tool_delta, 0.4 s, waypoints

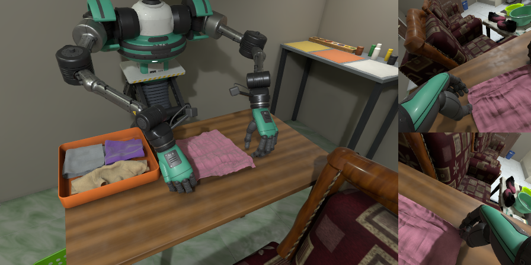R -27 514 499, 17 94 31, 44 21 -87, 0, tips 16 43 122, 21 56 125, 4 55 124, -12 52 122, -28 53 109. L 174 488 618, -25 97 3, -48 -15 87, 26, tips 15 -26 124, 21 -67 125, 4 -68 125, -13 -68 122, -28 -70 109. Base. Camera 541, 0 56 83, 100 -1 0

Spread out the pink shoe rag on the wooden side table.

R500500500t501506498i500494498m500500500r500500500l500500500 L508500486505493495501t500501500i500499500m500500500r500499500l500500500 B500500500
